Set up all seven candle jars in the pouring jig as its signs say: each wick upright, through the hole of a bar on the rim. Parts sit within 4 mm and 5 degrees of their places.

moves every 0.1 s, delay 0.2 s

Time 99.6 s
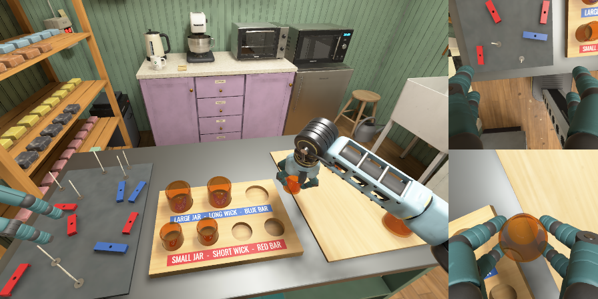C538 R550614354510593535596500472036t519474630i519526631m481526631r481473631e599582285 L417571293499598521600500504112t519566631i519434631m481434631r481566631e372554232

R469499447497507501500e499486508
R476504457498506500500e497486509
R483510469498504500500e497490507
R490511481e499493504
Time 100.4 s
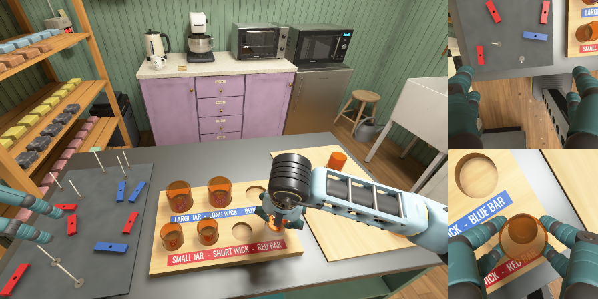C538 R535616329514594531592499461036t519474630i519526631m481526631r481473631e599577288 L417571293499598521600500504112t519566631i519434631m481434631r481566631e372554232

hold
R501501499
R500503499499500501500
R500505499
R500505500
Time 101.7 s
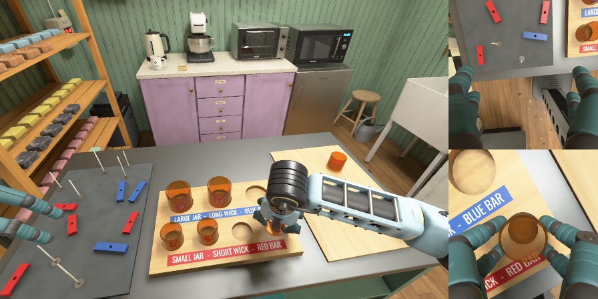C538 R534621329513594530592500461036t519474630i519526631m481526631r481473631e599579287 L417571293499598521600500504112t519566631i519434631m481434631r481566631e372554232

R500504499
hold
hold
R501499499
hold
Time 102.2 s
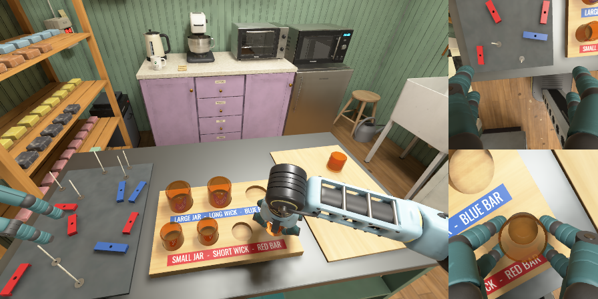C538 R534623329513594530592500461036t519474630i519526630m481526631r481473631e599580287 L417571293499598521600500504112t519566631i519434631m481434631r481566631e372554233

hold
hold
hold
hold
R501500499t500511497i501481494m501481494r501519494
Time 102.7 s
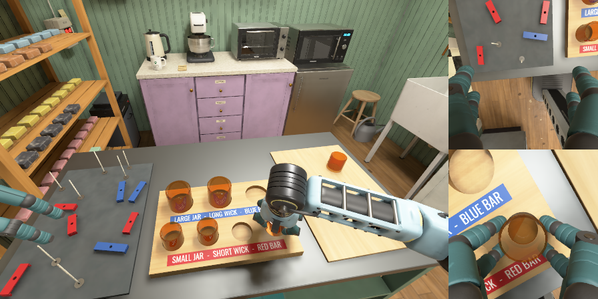C538 R534622329513594530592500461038t519473630i519527631m481527631r481472631e599580287 L417571293499598521600500504112t519566631i519434631m481434631r481566631e372554233

Rt500502499i500497499m500497499r500503499
Rt500498500i500502500m500502500r500498500
Rt500497500i500504500m500504500r500497500
Rt500493500i500508500m500508500r500493500
Rt500492501i500508500m500509500r500493500
Rt500494501m500506500
Rt500498500i500503500r500498500
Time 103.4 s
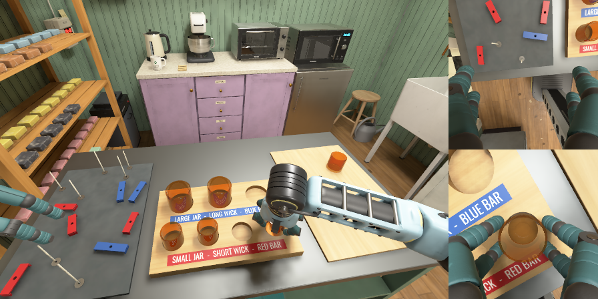C538 R534622329513594530592500461049t519467630i519532631m481532631r481467631e599580287 L417571293499598521600500504112t519566631i519434631m481434631r481566631e372554232

R500496499t499500500
R500487499
R501475501
R505462504e502478507
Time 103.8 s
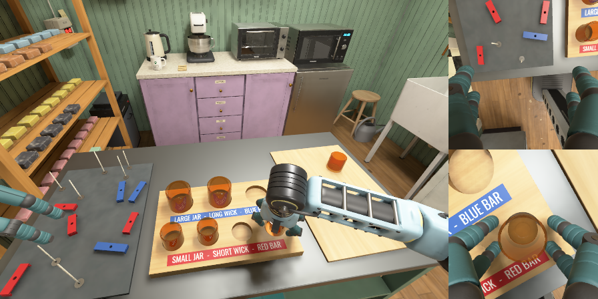C538 R534622329513594530592500461056t519464631i519536631m481536631r481464631e599579287 L417571293499598521600500504112t519566631i519434631m481434631r481566631e372554233

R513457510501500500500e508472504
R526462521502499499500
R537474532503498499500
R545488539503498499500
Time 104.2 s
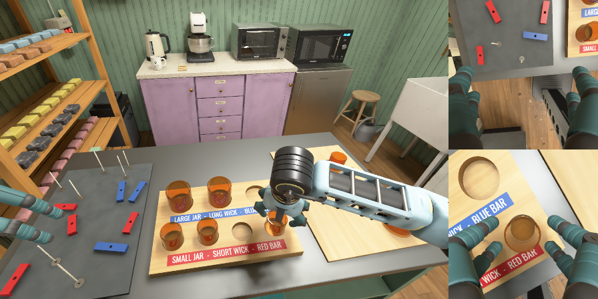C538 R537609331513594531592500461056t518464631i519536631m481536631r481464631e601571288 L417571293499598521600500504112t519566631i519434631m481434631r481566631e372554232

R549497542504498499500
R550502543504498498500
R550504543504497498500
R549506543504497498500
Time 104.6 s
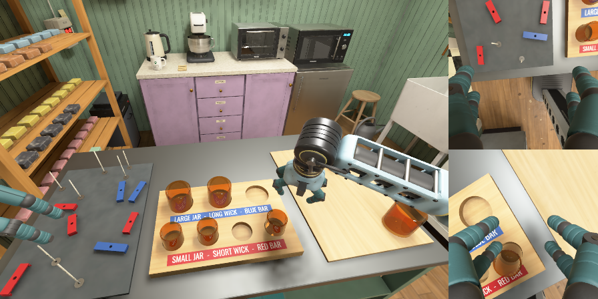C538 R552605345513593534593500464056t518464631i519536631m481536631r481464631e607568283 L417571293499598521600500504112t519566631i519434631m481434631r481566631e372554232

R549506542505497498500
R549506542505498498500
R549506542505498498500
R549507543505498499500
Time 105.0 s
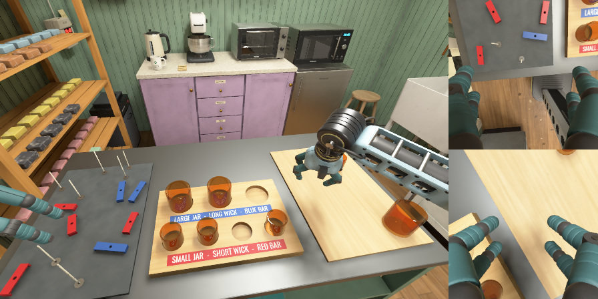C538 R571607362514591539594500467056t518464631i519536631m481536631r481464631e610567281 L417571293499598521600500504112t519566631i519434631m481434631r481566631e372554232

R549507543505497499500
R548506542505497498500
R546506540504498498500
R542505536504498498500
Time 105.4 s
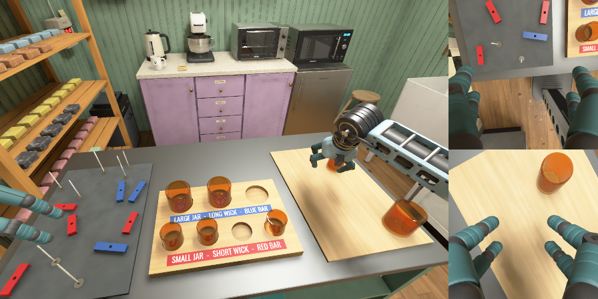C538 R585609376513589543595500470056t518464631i519536631m481536631r481464631e608567283 L417571293499598521600500504112t519566631i519434631m481434631r481566631e372554232

R536505531504498498500
R528503524
R519502516
R510501508
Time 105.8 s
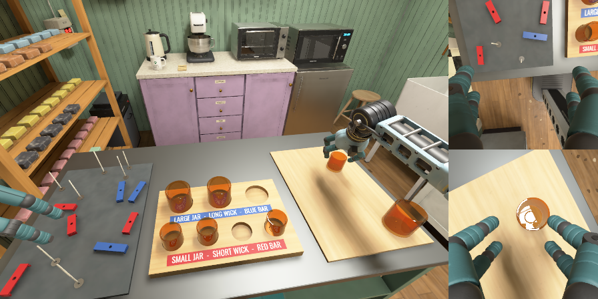C538 R599611388513588546596500472056t518464631i519536631m481536631r481464631e603567287 L417571293499598521600500504112t519566631i519434631m481434631r481566631e372554232

hold
hold
R500500499501500500500
hold
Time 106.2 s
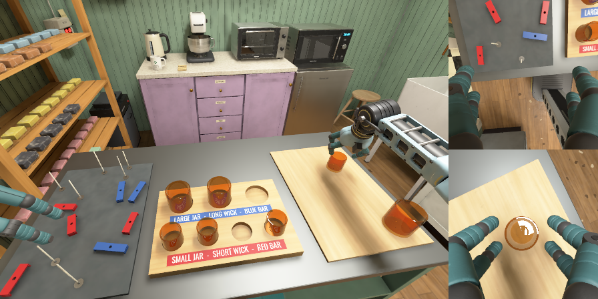C538 R603611392514587547596500472056t518464631i519536631m481536631r481464631e601567289 L417571293499598521600500504112t519566631i519434631m481434631r481566631e372554232

hold
R499507499
R499514499
R500522499
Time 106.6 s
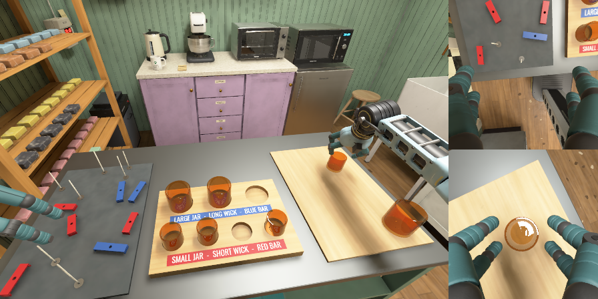C538 R603612392514587548596500472056t518464631i519536631m481536631r481464631e601567289 L417571293499598521600500504112t519566631i519434631m481434631r481566631e372554232

R500525499
R500523499
R500519498
R500511498
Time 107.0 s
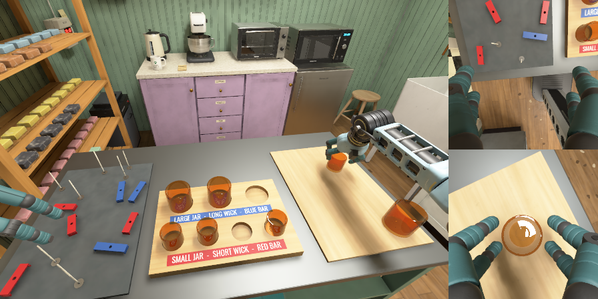C538 R603620392514587548596500472056t518464631i519536631m481536631r481464631e600570289 L417571293499598521600500504112t519566631i519434631m481434631r481566631e372554232

hold
hold
hold
Rt501506500i500494500m500494500r500506500
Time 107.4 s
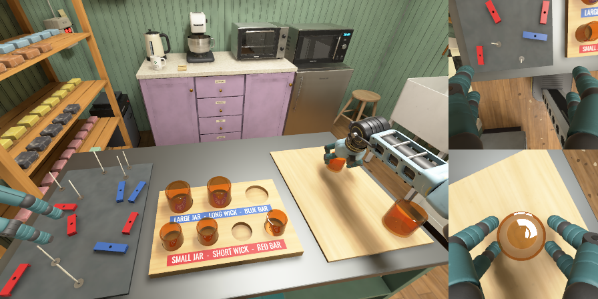C538 R603623392514587548596500472056t518464631i519536631m481536631r481464631e600571289 L417571293499598521600500504112t519566631i519434631m481434631r481566631e372554232

Rt501503500i500495500m500495500r500505500
Rt500512498i500481497m500481497r500519497
Rt500505500i500495500m500495500r500505500
Rt500501501i500501501m500501501r500499501
Rt500510498i500484496m500484496r500516496
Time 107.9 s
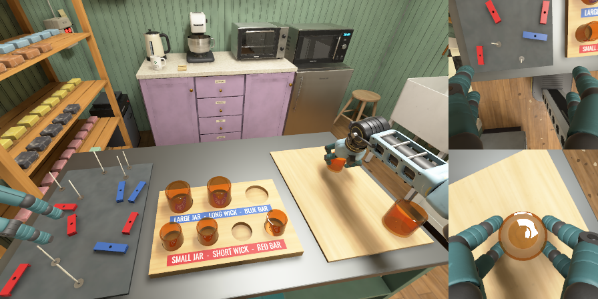C538 R603623392514587548596500472042t519470630i519528630m481528630r481471631e600571289 L417571293499598521600500504112t519566631i519434631m481434631r481566631e372554232

Rt500521494i500467488m500468488r500533488
Rt500528489i500458479m500458479r500542479
R499498498m500460480
R494494494500499500500t499525491i500461481m500461481
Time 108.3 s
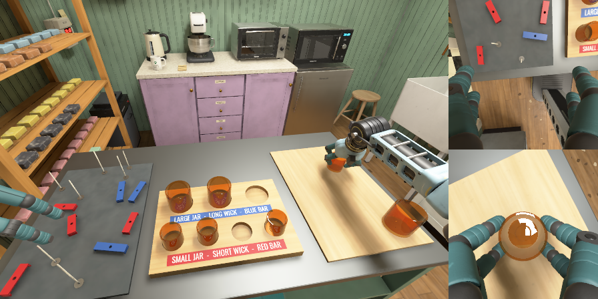C538 R603623392514587548596500472038t519473630i519527630m481526630r481473631e600571289 L417571293499598521600500504112t519566631i519434631m481434631r481566631e372554232

R486488489500498500500t499523492i500462482m500462482r500538482
R473484479500497500500i500463483m500463483r500537483
R461483471500496500500t499522492i500464483m500464483r500536483
R452484463499495500500
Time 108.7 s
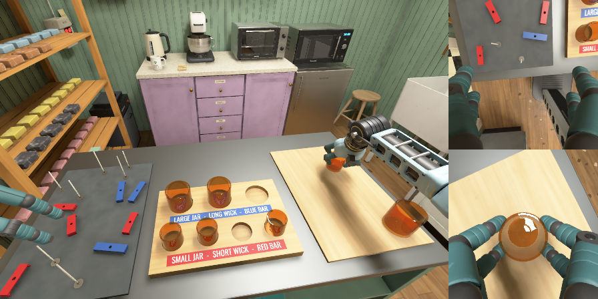C538 R599620388513587548597500474037t519474630i519527630m481526630r481474630e603571286 L417571293499598521600500504112t519566631i519434631m481434631r481566631e372554232

R448484460499494501500t499521493m500464484
R445486459498493501500
R444486459498493501500
R444487459498493501500
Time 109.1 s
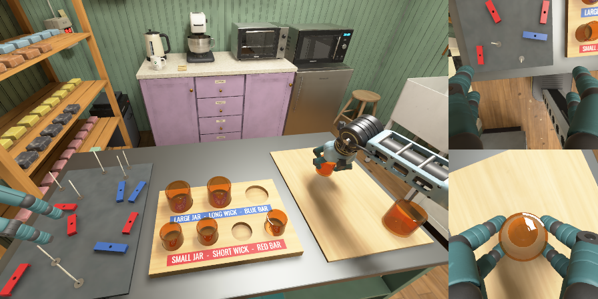C538 R582615376510587549598500480037t519474630i519527630m481526630r481474630e609570280 L417571293499598521600500504112t519566631i519434631m481434631r481566631e372554232

R445486458499494501500
R445486458499494501500
R445486458498494500500
R444486459498493500500
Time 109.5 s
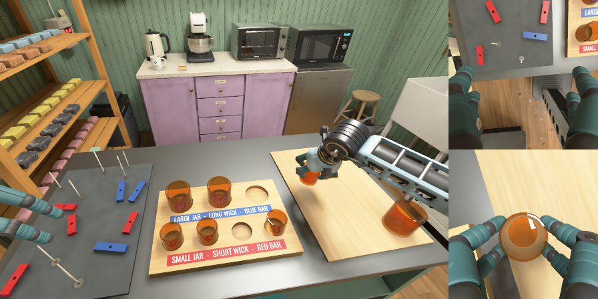C538 R562610362506587548599500488037t519474630i519527630m481526630r481474630e611570279 L417571293499598521600500504112t519566631i519434631m481434631r481566631e372554232

R444486459498493500500
R444486459498493501500
R445486459498494501500
R445487458499494501500
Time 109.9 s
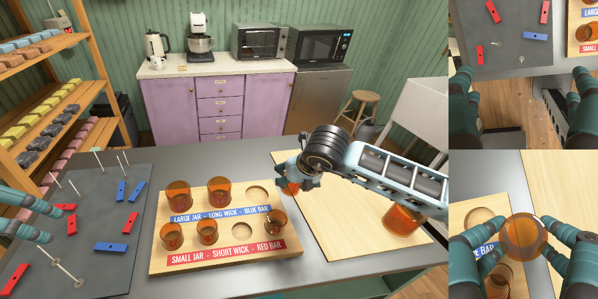C538 R543606348503588547600499496037t519474630i519527630m481526630r481474630e607570283 L417571293499598521600500504112t519566631i519434631m481434631r481566631e372554232

R445489458499494500500
R444495458499493500500
R447504461498493500500
R459519469499494501500
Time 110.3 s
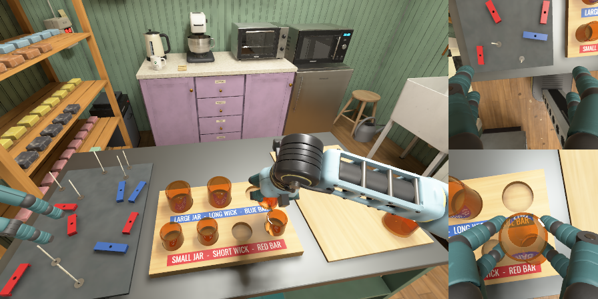C538 R524602334499589546600499503037t519474630i519527630m481526630r481474630e597571291 L417571293499598521600500504112t519566631i519434631m481434631r481566631e372554233

R474531479499496501500
R488534488
R496529494
R500518497500499500500
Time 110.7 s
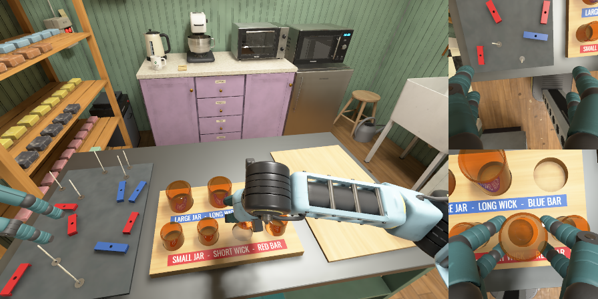C538 R513611325497589545600500508037t519474630i519527630m481526630r481474630e590576295 L417571293499598521600500504112t519566631i519434631m481434631r481566631e372554233

hold
hold
hold
hold
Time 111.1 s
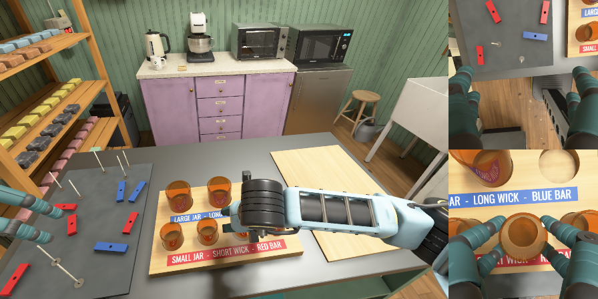C538 R512616325496589545600499509037t519474630i519527630m481526630r481474630e589578294 L417571293499598521600500504112t519566631i519434631m481434631r481566631e372554232

hold
hold
R501500500
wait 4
R501501499
R501504499499500500500
R500506499
